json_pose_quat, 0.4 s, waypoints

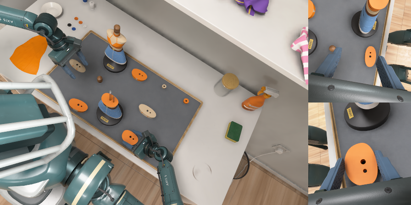R 290 -225 41, 8 77 -64, 99 -11 -1, 57. L 362 91 238, 0 -51 -86, -100 0 0, 67. Base. Camera 56 -276 1074, 40 4 -92, 52 -84 18
{"right": {"position": [0.290, -0.225, 0.041], "rotation": [0.287, -0.675, -0.603, -0.314], "gripper": 0.057}, "left": {"position": [0.362, 0.091, 0.238], "rotation": [0.186, 0.683, -0.682, 0.184], "gripper": 0.067}, "base": [0.000, 0.000, 0.000]}

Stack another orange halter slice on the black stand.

{"right": {"position": [0.341, -0.203, 0.192], "rotation": [0.288, -0.671, -0.608, -0.311], "gripper": 0.054}, "left": {"position": [0.361, 0.091, 0.238], "rotation": [0.186, 0.682, -0.682, 0.185]}}
